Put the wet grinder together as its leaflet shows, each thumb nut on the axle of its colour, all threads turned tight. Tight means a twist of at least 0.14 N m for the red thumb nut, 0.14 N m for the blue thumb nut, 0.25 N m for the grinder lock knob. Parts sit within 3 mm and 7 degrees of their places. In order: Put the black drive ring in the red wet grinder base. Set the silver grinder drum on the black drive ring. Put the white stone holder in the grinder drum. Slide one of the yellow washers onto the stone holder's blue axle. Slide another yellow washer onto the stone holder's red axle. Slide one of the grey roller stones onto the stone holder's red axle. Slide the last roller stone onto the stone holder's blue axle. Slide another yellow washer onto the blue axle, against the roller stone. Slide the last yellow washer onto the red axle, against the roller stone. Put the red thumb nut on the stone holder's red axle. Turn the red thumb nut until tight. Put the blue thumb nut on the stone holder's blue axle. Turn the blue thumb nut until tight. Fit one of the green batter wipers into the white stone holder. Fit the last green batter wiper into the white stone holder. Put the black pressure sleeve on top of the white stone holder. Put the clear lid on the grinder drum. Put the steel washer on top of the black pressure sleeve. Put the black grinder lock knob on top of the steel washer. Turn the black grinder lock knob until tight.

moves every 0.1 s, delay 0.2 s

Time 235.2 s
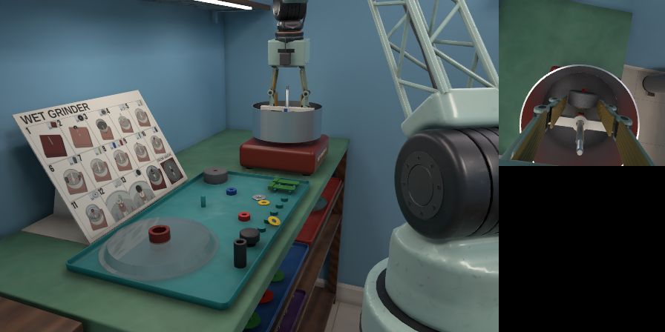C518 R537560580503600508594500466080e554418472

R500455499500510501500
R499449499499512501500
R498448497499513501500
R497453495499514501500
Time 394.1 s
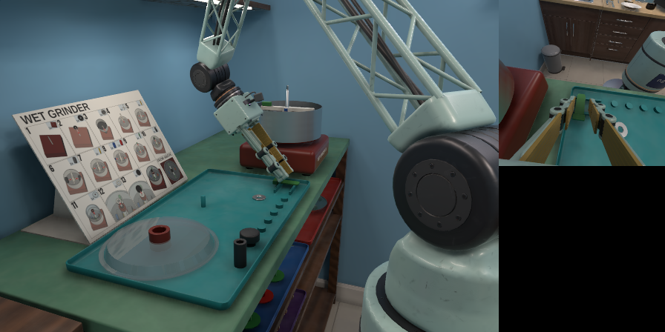C518 R526589515559577476463500407036e513432471

R494493500
R491487505
R488488509
R489493509
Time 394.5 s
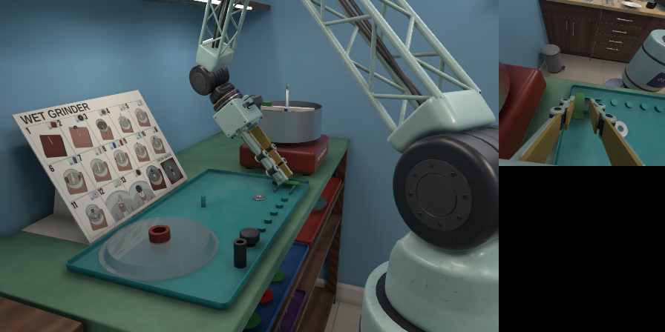C518 R525589515559577476463500407036e512432471

R493498505
hold
hold
R499507502500499500500
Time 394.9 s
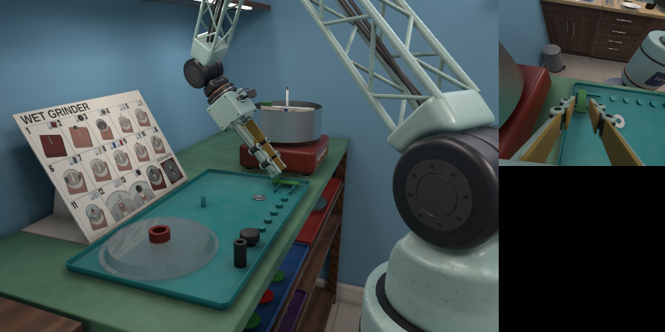C518 R521586518559577476463500407036e511432470

R497513503500498499500
R497516502
R498513500
R500508500
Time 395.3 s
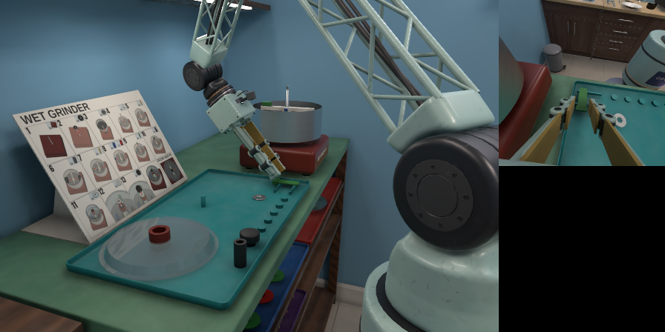C518 R520588519560577477464500407036e510434472

hold
hold
R500499500501500501494
hold
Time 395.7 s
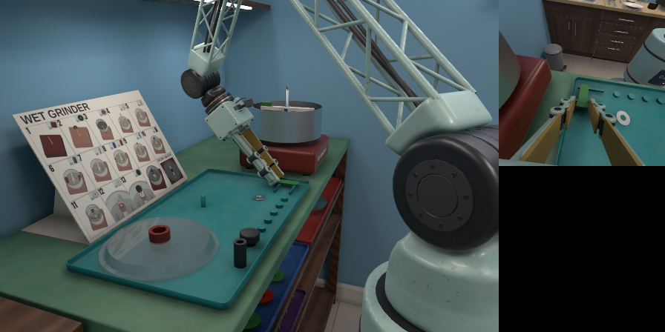C518 R520592519561576477465500406036e508437473

R500499500500500500500
R500501500500500500497
hold
R500500500
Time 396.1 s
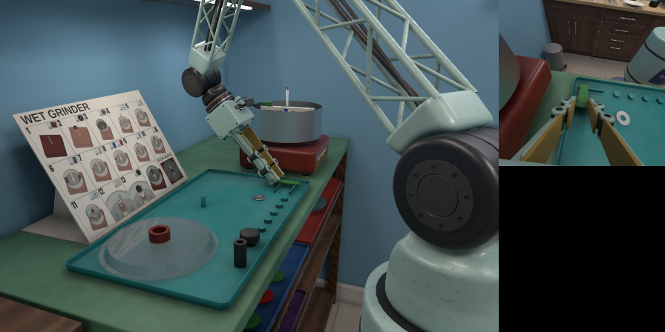C518 R520592519560577478465500406032e509436473

hold
hold
hold
R502488501
R505475503502502500500
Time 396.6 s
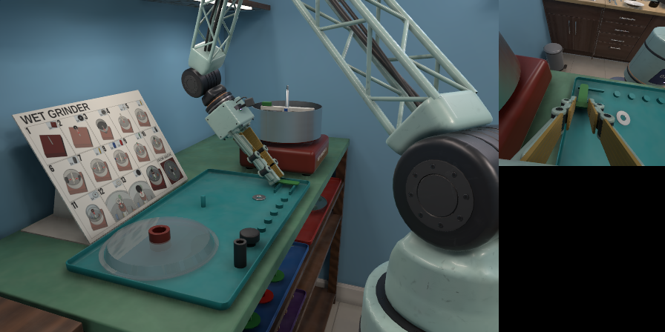C518 R520592519560577478465500406031e509436473

R513463508507508502500
R522459514512514504500
R529456518514517505500
R531456519515519505500
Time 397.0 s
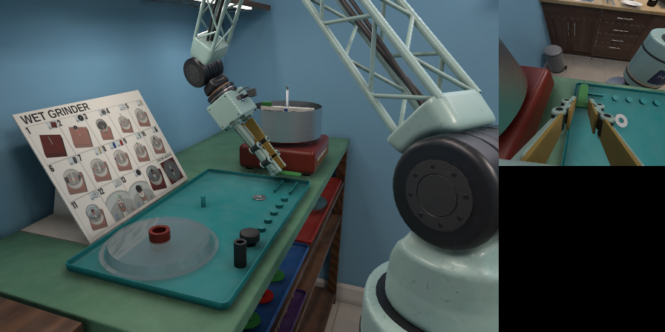C518 R522583520558578479461504408031e513430469

R531457520515520505500
R531456520514520505500
R530456520513520505500
R530457520513520505500
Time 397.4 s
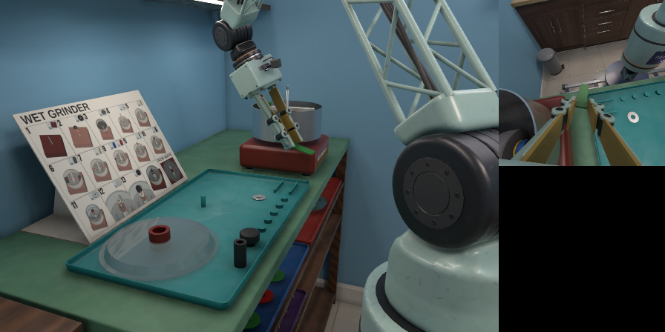C518 R535565527547587482437518424031e531416460

R530459520512521505500
R527461522511521506500
R523466528510521506500
R518471531510521506500
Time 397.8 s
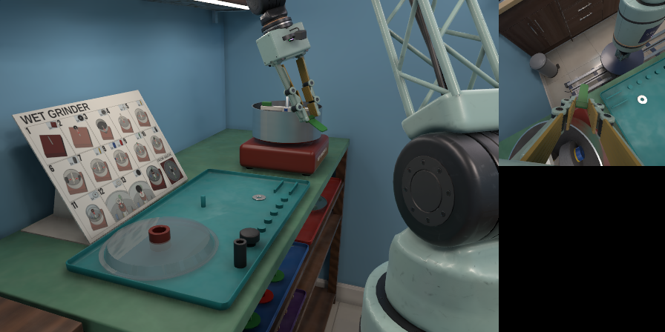C518 R547547535535593487417524450031e547406451

R511478537509522506500
R506483541509522506500
R499490548508522507500
R494495551508522507500
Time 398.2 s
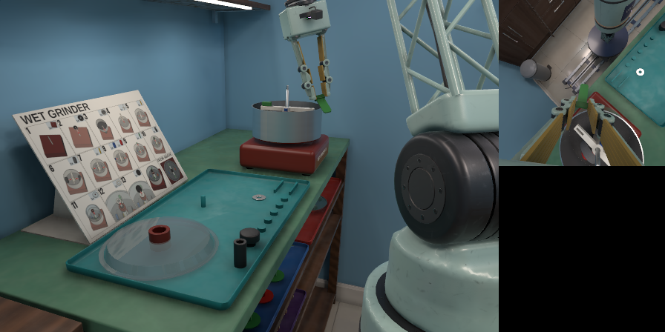C518 R555534548522597491404520482031e557403450

R491500555507522508500
R488502554506522508500
R485503549505519508500
R480505540505514506500
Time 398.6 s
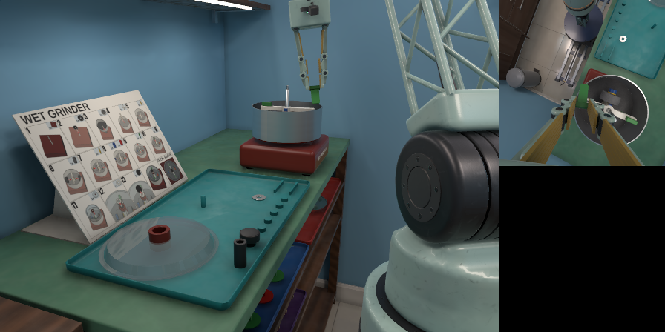C518 R554531568510599495402510516031e560410461

R473506527504508504500
R468507515
R473503502
R482498492
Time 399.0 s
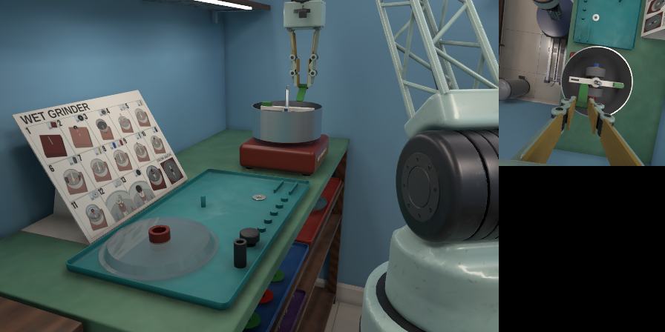C518 R547532585501600498407502537031e560419473

R488491483
R489488478
R491489476
R493493478
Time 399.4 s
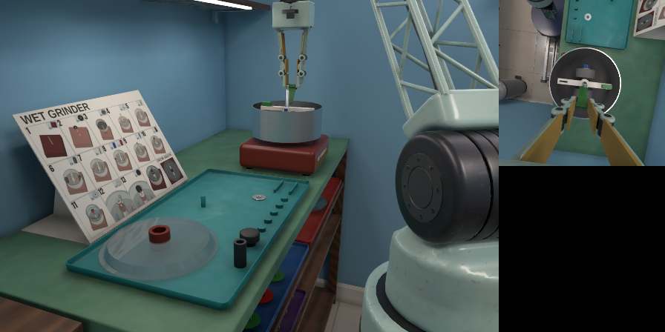C518 R539532584501600500407501537032e556418471

R500497483
R510498487
R525501486498500501500
R534503483
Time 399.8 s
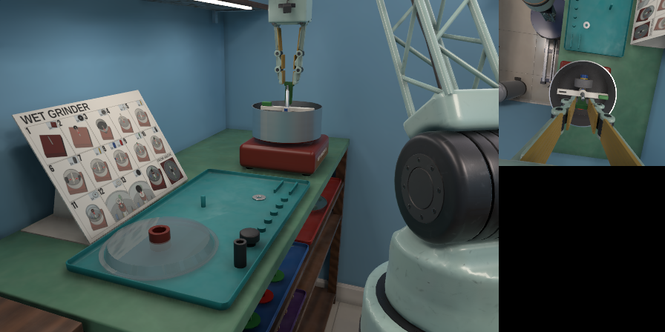C518 R536528575501600501407500537032e555411462

R533503483
R523501486
R512501492
hold
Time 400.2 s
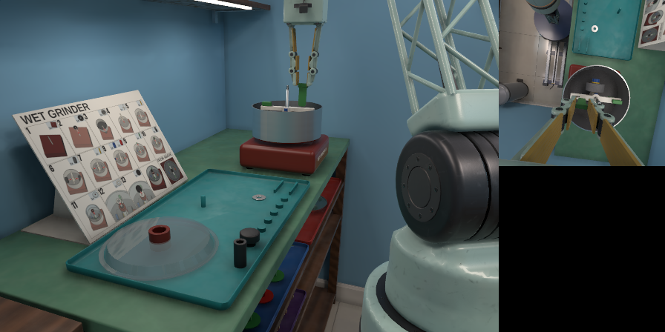C518 R548529568499600500407499537031e561407457

hold
hold
hold
hold
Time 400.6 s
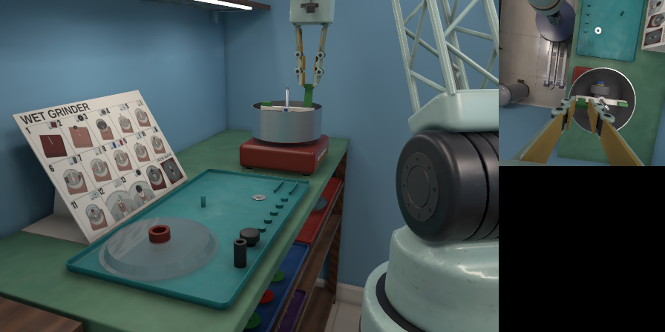C518 R551529566499600500407500537031e563406455

R500500501
R501500501
R501503501
R501506500
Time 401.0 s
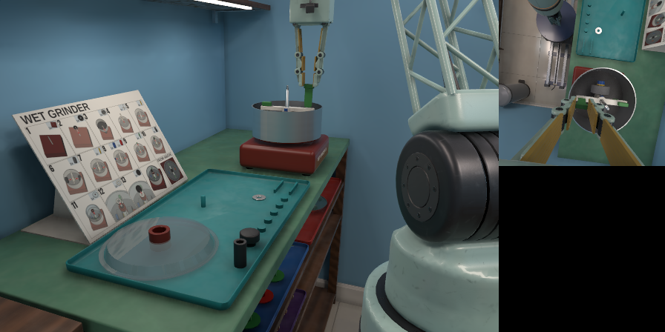C518 R551529566500600499407500537031e563406456

R500508500
R500508500
hold
hold
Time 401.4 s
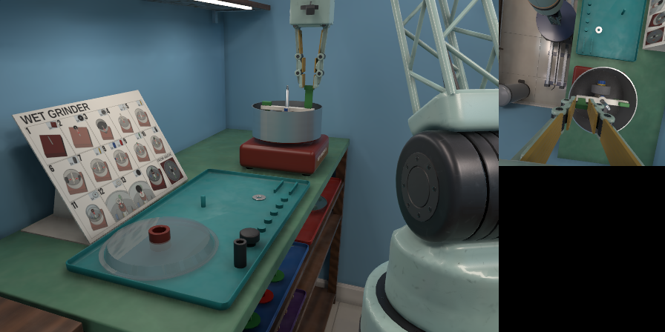C518 R551530566500600499407500537031e563407456

R500499499
R500500500501500500500
hold
hold
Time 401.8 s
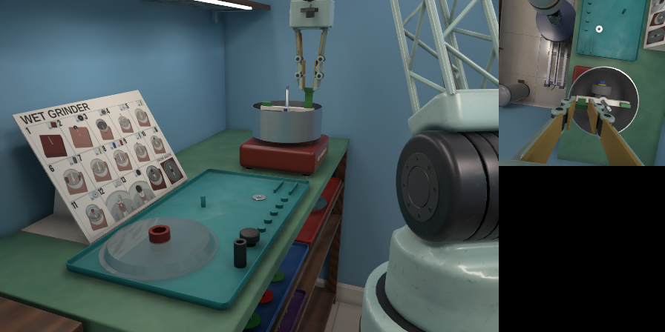C518 R551532566500600499407500537031e563407457

R499511499
R499521498
R499527499
R499524498
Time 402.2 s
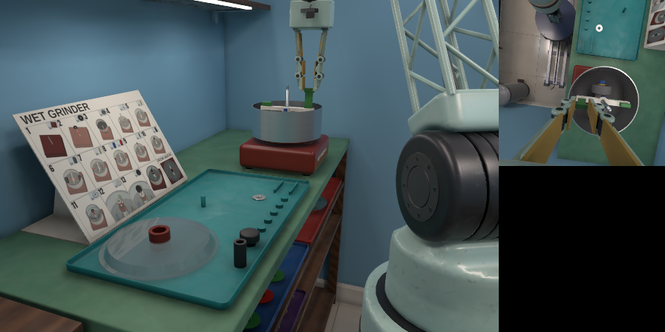C518 R551533566500600500407500537031e563407457

R499519499
R499513500
R500506500
hold
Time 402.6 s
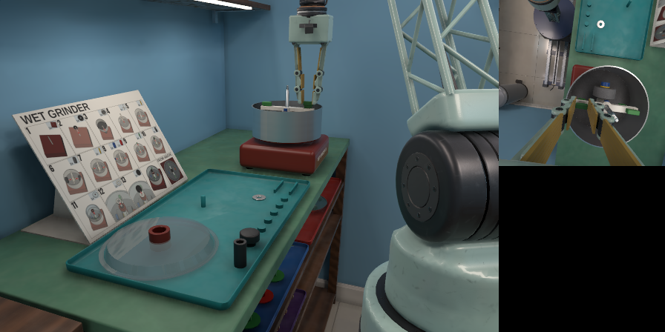C518 R550544566500600500407500537031e562409460

hold
hold
R500501500500500500508
hold
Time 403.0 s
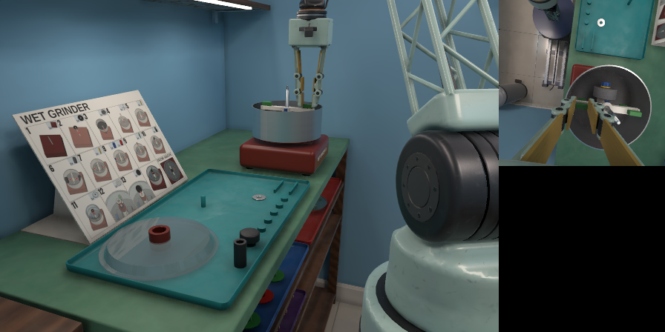C518 R550545566500600500407500537031e562409460

hold
hold
hold
hold
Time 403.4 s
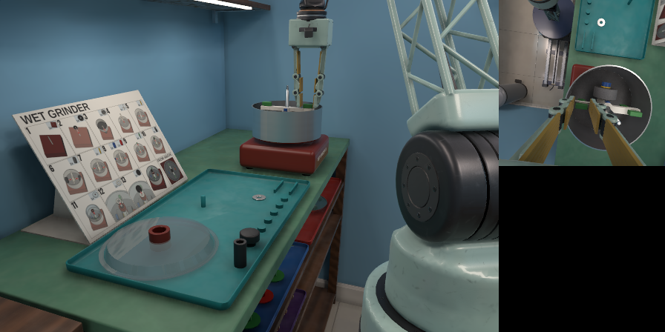C518 R550545566500600500407500537040e562409460

R500488499499499499500
R499478496
R496474486498497500500
R493481476497496500500
R488495463497495499500
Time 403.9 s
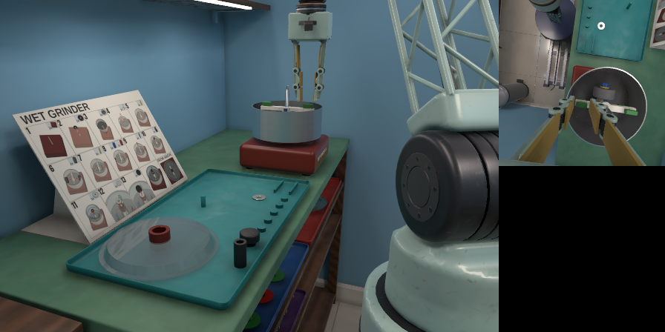C518 R550540565501600499407501536040e562408458

R485506452496494499500
R483513447495493499500
R483513446495493499500
R483514445495494499500
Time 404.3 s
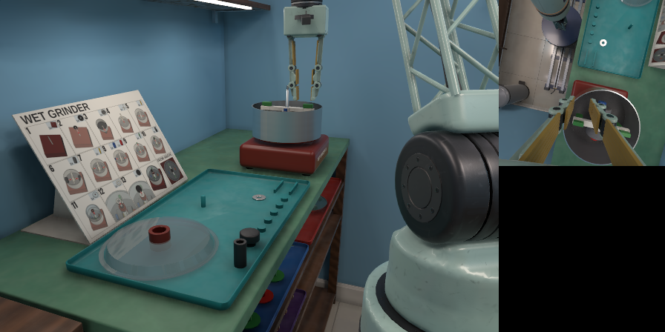C518 R545539548502600496404503528040e560402449

R483514445495494500500
R483515446494494500500
R483514445494494500500
R483514445494494500500
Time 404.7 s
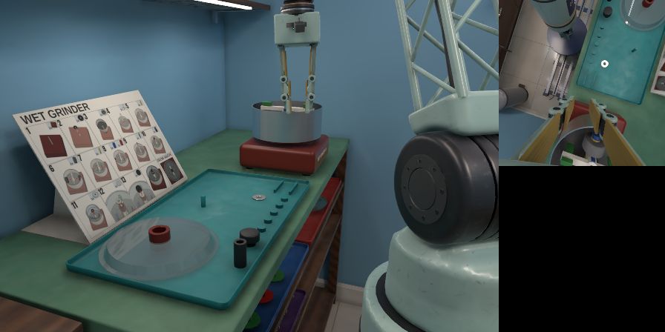C518 R537545526503600492402505519040e557397438

R483514445494493500500
R483515446494493501500
R483515446494494501500
R483514445494494501500
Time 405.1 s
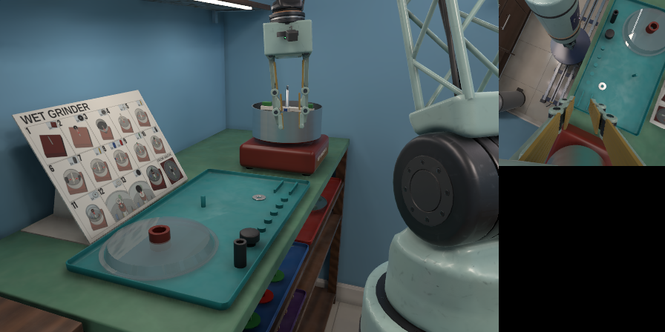C518 R529551504506599486401507510040e554393428

R482514445494494501500
R482515445494494501500
R482515446493494501500
R483514446493494501500
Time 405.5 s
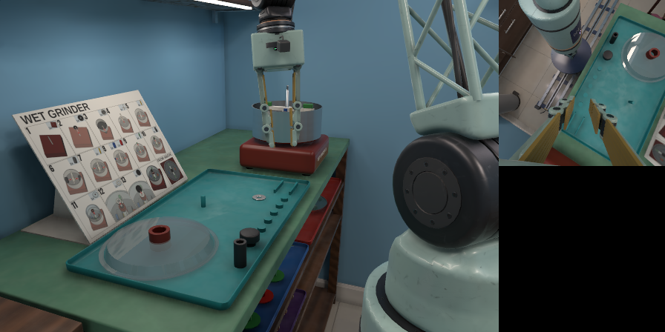C518 R522557481507598482400507500040e550391421

R483514446494494502500
R483514445494494502500
R482515445494494502500
R482515445493495502500
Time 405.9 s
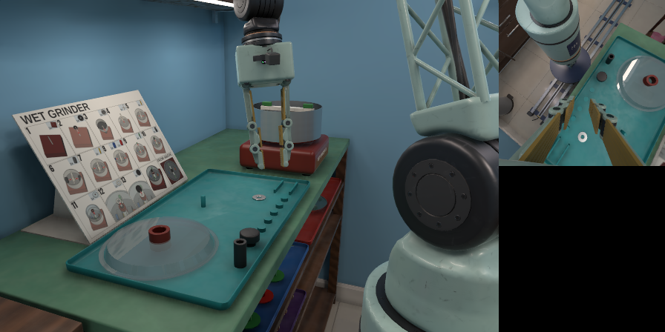C518 R514563459509597477401507491040e546390415

R482514445493495503500
R482514446493495503500
R483514446493495503500
R483515447493495503500
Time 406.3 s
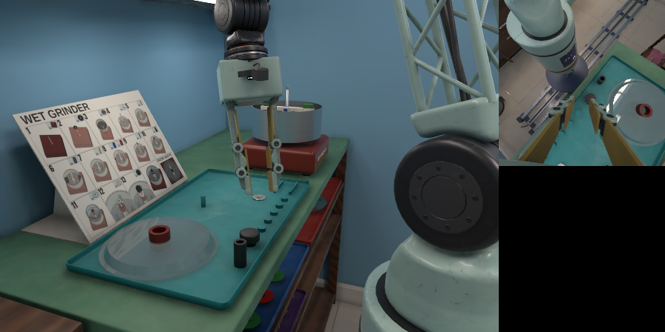C518 R507569437510595471402505482040e540390410

R484514451494495503500
R488514465495497503500
R494513481496499502500
R497508493
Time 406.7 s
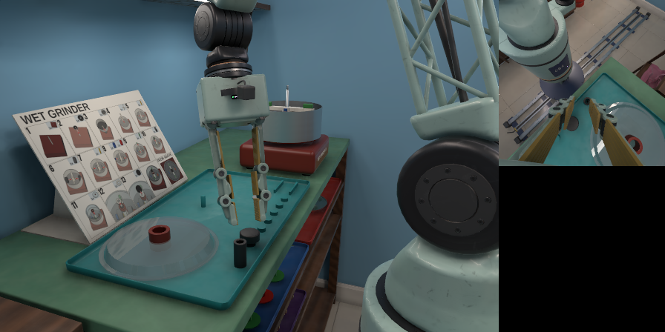C518 R500575416512594467404503473040e531391407

hold
R500500500
R500500501499500501500
hold
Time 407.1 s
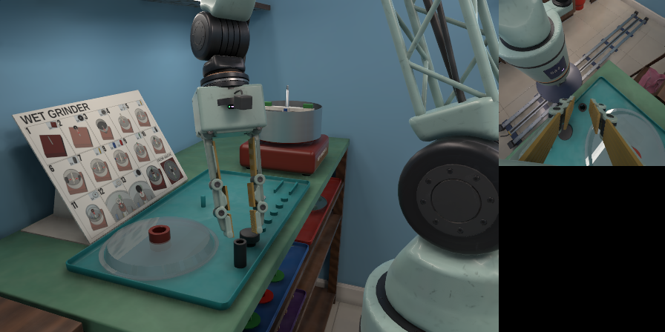C518 R499578413511593465404501473040e527392408

hold
R498510500
R497519500500500501500
R497523500
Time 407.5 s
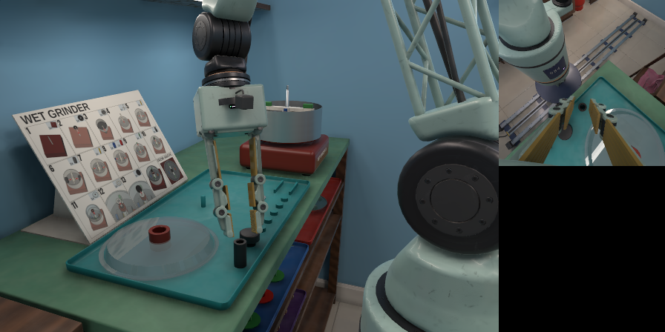C518 R499578413511593464404501473040e527392409

R499518500
R499511500
hold
hold
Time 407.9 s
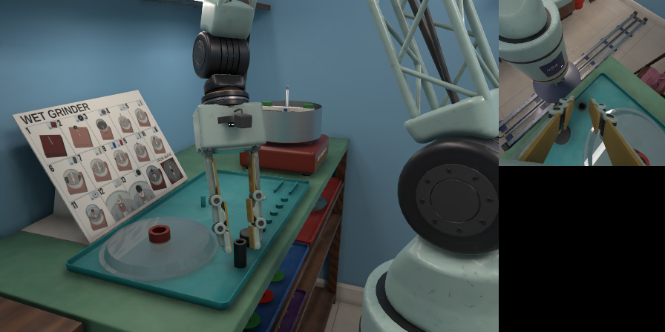C518 R498586413510593464404500473040e520397416

R500500501500500500476
hold
hold
hold
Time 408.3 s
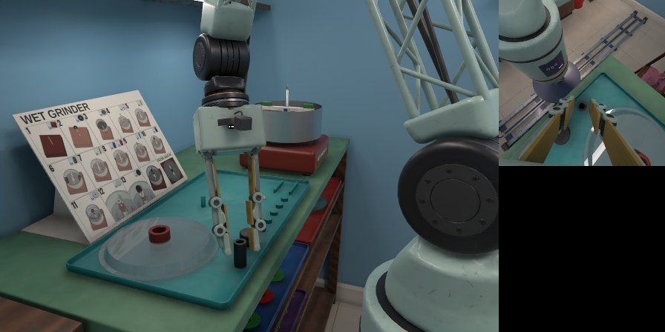C518 R498587413510593464404500473040e519397416

hold
hold
hold
hold
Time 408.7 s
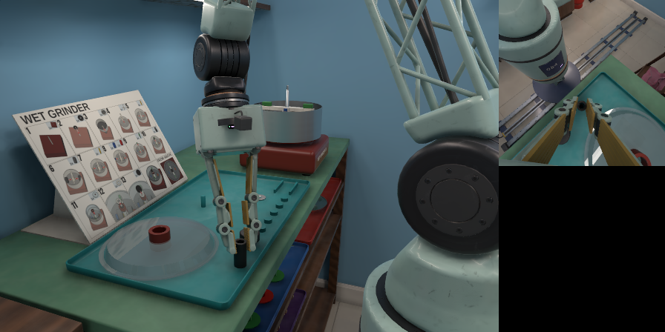C518 R498587413510593464404500473022e519397416

R501489502500500500490
R502479508
R505473522
R507476537
R510478548
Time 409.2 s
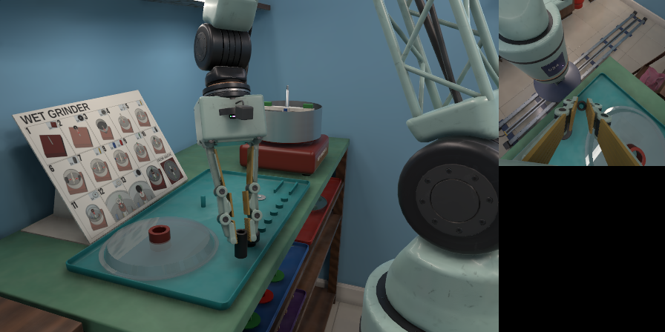C518 R498581415509593464404499473022e523395414

R511480552
R512481553
R511481553
R511481553
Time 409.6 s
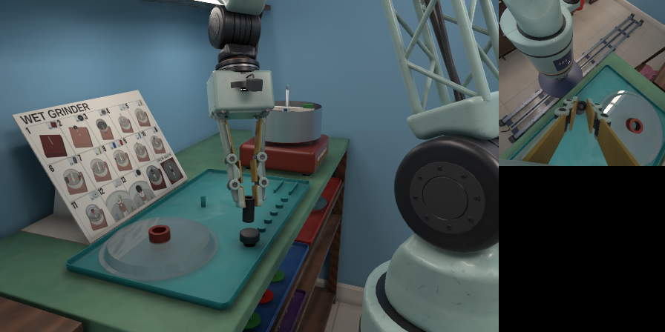C518 R503572434508592463404498474022e533393416

R511481553
R511481553
R511481553
R511480553
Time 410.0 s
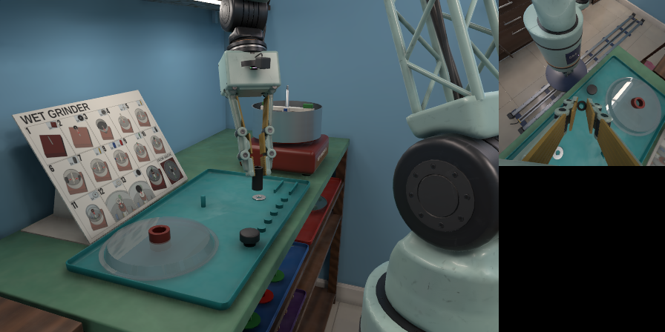C518 R508563456508592463404498474022e539394422

R511480553
R511481554
R511481553
R511481553
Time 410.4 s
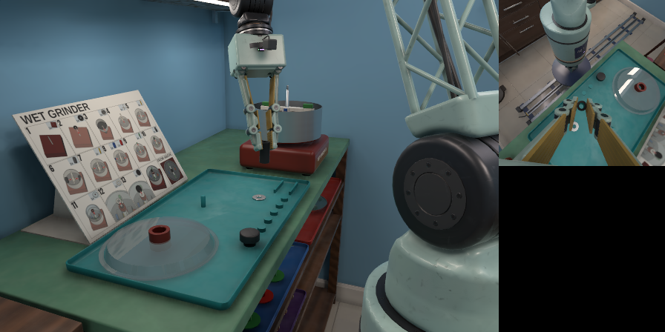C518 R512554477509593463404499473022e542396429

R512481553
R511481554
R511481553
R511481553
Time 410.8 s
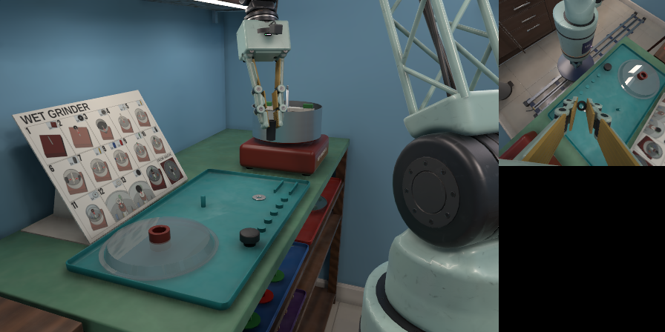C518 R517546499509592463404499473022e544399439

R512481553
R511481553
R511481553
R511482553
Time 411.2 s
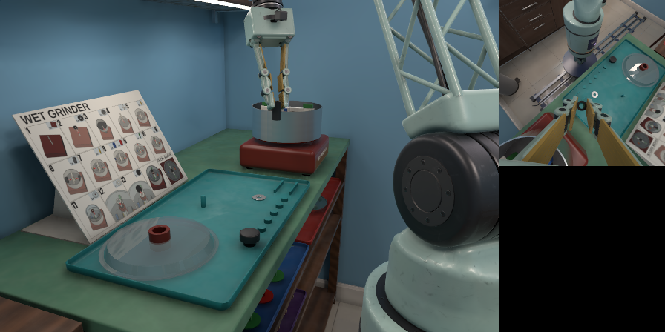C518 R522538521509593463404499473022e546405450

R511482553
R511482554
R511481553
R512482553
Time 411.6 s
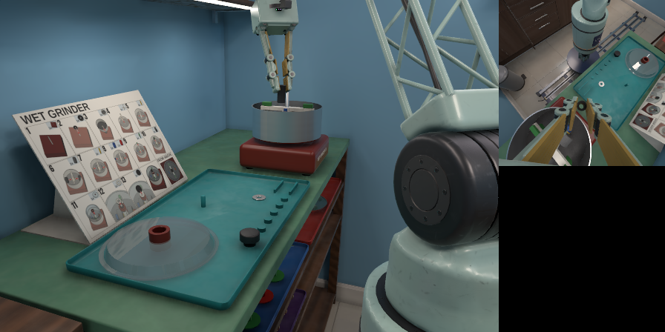C518 R527529542509593463404499473022e547413463

R511482553
R510484550
R510486544
R507496530
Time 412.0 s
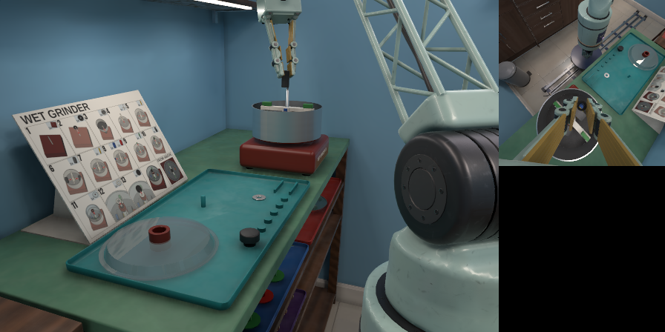C518 R532521564509593464404499473022e548425478

R504505515
R501507505
hold
hold
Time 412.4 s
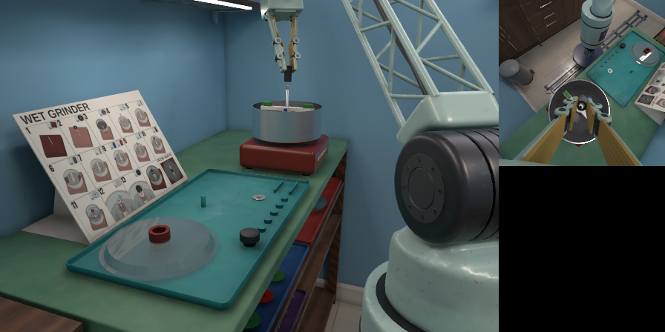C518 R535519574510592463404500473022e549437489

hold
R500507500
R500513500
R500519500
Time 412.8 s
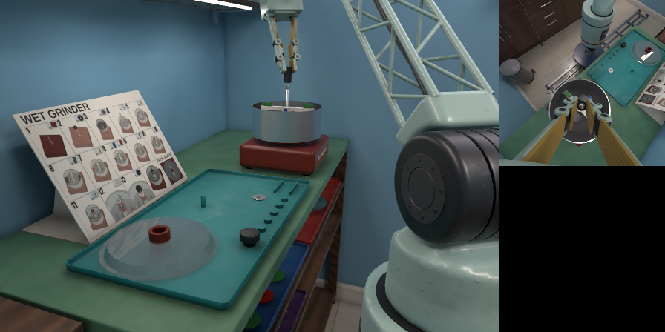C518 R535520574510593464404500473022e549437489

R499520501
R499520500
R500520500
R500522500
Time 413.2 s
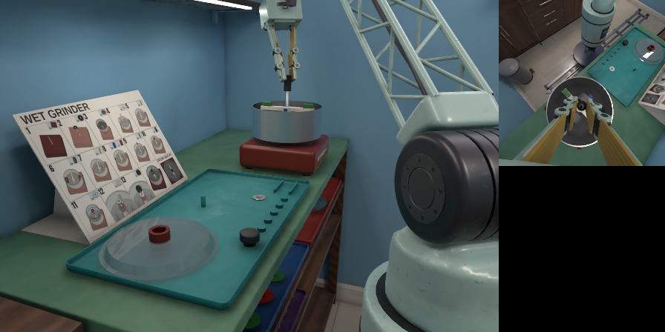C518 R535527574510592463404500473022e548438490

R500525500
R500522500
R500515500
R499507500
